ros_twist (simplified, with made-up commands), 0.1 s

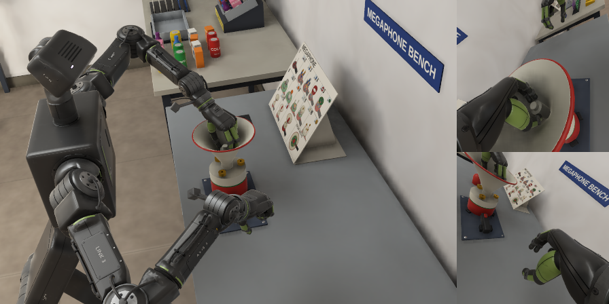R 451 -219 203, 14 15 -98, 69 69 21, 44, tips 15 17 124, 24 76 125, 7 77 125, -10 40 66, -21 39 59. L 435 152 184, 8 -11 -99, -65 75 -14, 33, tips 15 -22 124, 23 -71 126, 6 -71 125, -10 -41 65, -21 -39 59. Base. Camera 287 -1204 1163, 9 80 -59, 98 -18 -8

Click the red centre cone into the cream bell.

right_twist: {linear: {x: 0.000, y: 0.004, z: 0.001}, angular: {x: 0.00, y: 0.00, z: 0.00}}
right_gripper: {position: 0.045}
right_thumb: {thumb_x: 0.000, thumb_y: 0.000, thumb_z: 0.000}
right_index: {index_x: 0.000, index_y: 0.000, index_z: 0.000}
right_middle: {middle_x: 0.000, middle_y: 0.000, middle_z: 0.000}
right_ring: {ring_x: 0.000, ring_y: 0.000, ring_z: 0.000}
right_little: {little_x: 0.000, little_y: 0.000, little_z: 0.000}
left_twist: {linear: {x: 0.003, y: 0.001, z: -0.002}, angular: {x: -0.01, y: 0.02, z: 1.15}}
left_gripper: {position: 0.034}
left_thumb: {thumb_x: 0.000, thumb_y: 0.000, thumb_z: 0.000}
left_index: {index_x: 0.000, index_y: 0.000, index_z: 0.000}
left_middle: {middle_x: 0.000, middle_y: 0.000, middle_z: 0.000}
left_ring: {ring_x: 0.000, ring_y: 0.000, ring_z: 0.000}
left_little: {little_x: 0.000, little_y: 0.000, little_z: 0.000}
cmd_vel: {linear: {x: 0.000, y: 0.000}, angular: {z: 0.00}}
